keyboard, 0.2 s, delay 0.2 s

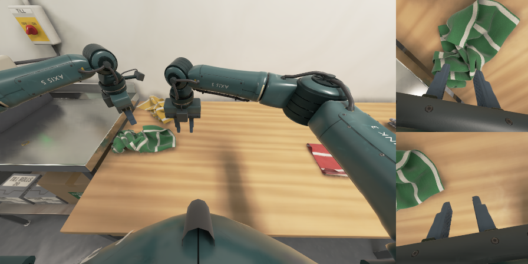R -48 337 378, -1 100 10, 100 1 1, 35. L -251 312 414, 0 99 14, 54 12 -83, 40. Base. Head 0 43. Camera 1281, 0 68 73, 100 0 0

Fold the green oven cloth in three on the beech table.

B 0 5 0.0
